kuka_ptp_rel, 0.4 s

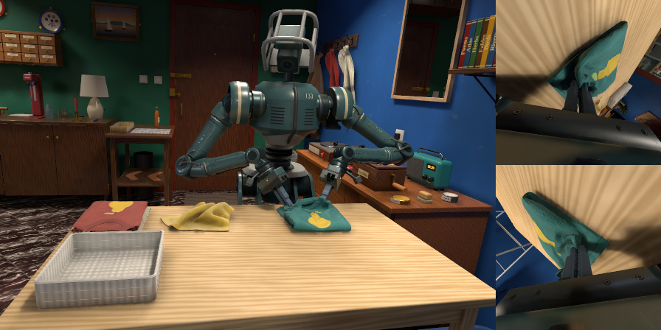R joints 2 37 -42 138 -159 68 -66, 331 -59 837, 47 50 -73, -64 -38 -67, 3. L joints 31 54 -70 139 -158 57 -40, 333 70 847, 46 -51 -72, 65 -36 67, 5. Torso joints 382. Base. Camera 1364 -399 1229, -96 18 -23, 17 98 5

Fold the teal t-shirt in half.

R: PTP_REL {A1 4.20, A2 -1.13, A3 0.72, A4 -3.99, A5 3.85, A6 -0.14, A7 -1.51}
R: GRIP(0.0)
L: PTP_REL {A1 3.07, A2 -1.32, A3 0.87, A4 -4.30, A5 4.83, A6 -1.65, A7 -2.68}
L: GRIP(6.8)
SET_base({forward -26.6, left 0.0, turn_left 0.00})
